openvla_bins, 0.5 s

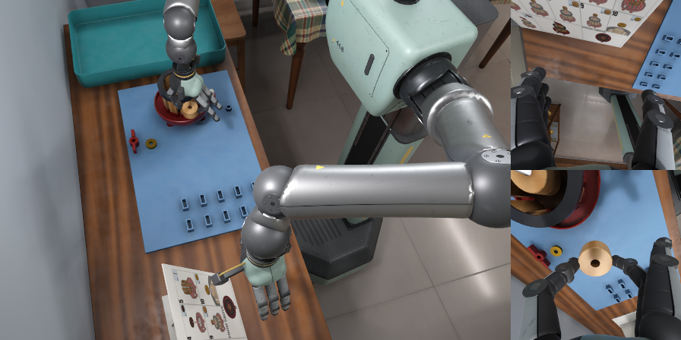R -194 -188 1248, -4 50 87, 98 20 -7, 41, tips 0 -31 145, 23 84 143, 0 28 146, -23 87 141. L 7 211 843, -4 49 87, -40 -80 44, 126, tips 0 76 145, 23 -74 147, 0 -74 147, -23 -74 147. Base. Camera 1183, 4 -49 -87

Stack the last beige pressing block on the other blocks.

99 40 132 125 163 190 54 128 128 128 128 128 128 128 128 128 128 128 128 128 128 128 128 128 128 255 128 128 128 128 128 128 128 128 128 128 128 128 128 128 128
